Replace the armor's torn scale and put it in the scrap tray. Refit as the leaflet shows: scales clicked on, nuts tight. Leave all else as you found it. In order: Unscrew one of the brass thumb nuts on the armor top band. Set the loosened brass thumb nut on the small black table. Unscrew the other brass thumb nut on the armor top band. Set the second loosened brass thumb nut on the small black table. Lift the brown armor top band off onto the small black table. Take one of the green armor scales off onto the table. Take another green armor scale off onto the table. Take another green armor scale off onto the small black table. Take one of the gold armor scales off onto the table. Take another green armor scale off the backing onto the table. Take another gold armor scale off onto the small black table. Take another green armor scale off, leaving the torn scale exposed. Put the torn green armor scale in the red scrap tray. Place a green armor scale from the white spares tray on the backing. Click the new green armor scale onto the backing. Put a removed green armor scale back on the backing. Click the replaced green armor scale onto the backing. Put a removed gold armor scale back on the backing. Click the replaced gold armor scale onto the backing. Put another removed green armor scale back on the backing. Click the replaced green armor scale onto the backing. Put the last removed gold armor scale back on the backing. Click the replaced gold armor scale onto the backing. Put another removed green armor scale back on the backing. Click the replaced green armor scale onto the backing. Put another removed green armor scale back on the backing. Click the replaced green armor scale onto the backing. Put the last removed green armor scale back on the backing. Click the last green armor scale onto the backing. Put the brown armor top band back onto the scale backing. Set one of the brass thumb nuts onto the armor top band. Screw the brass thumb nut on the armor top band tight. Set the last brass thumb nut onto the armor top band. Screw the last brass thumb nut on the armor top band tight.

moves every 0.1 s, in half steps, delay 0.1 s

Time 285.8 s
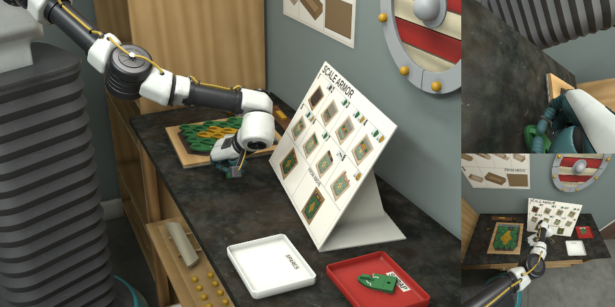C526 R490685603517586548410494543000t517537606i519555607m507544567r490541559l479541554e435606580

R496474502l500500499
R496466502m500500501r500501500
R496462502t500503499l500500501
R496462502
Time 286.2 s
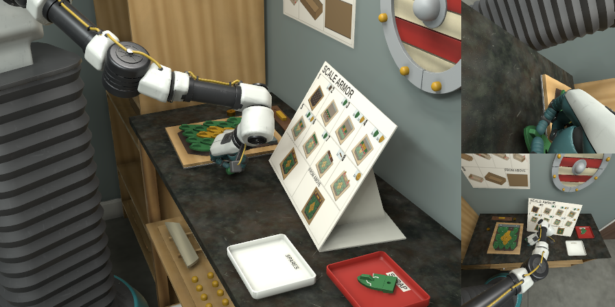C526 R490681603518586547410494543000t517536606i519555608m507544565r490541558l478541553e435603576

R496468502
R496478502
hold
hold
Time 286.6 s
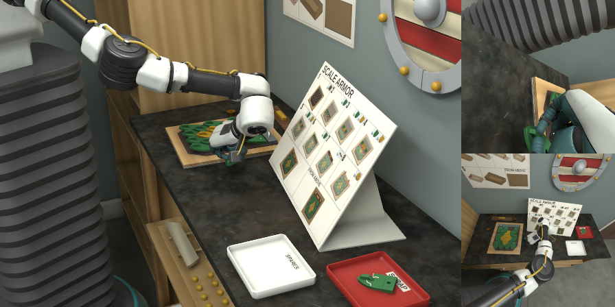C526 R490675603518586548410495543000t517537606i519555608m507544566r490542559l478541554e434598572

hold
R500486526496510502500
R504478552494524504500
R508474580492536506500
